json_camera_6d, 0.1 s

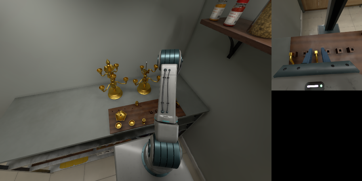R 276 122 845, 14 97 21, -97 17 -16, 30. Base. Camera 783, 0 -66 -75
{"arm": {"position": [0.276, 0.122, 0.845], "rotation": [0.189, 0.181, -0.965, -0.972, 0.171, -0.159], "gripper": 0.030}, "base": [0.000, 0.000, 0.000]}

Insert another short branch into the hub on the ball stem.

{"arm": {"position": [0.276, 0.124, 0.847], "rotation": [0.190, 0.182, -0.965, -0.972, 0.172, -0.159], "gripper": 0.030}, "base": [0.000, 0.000, 0.000]}
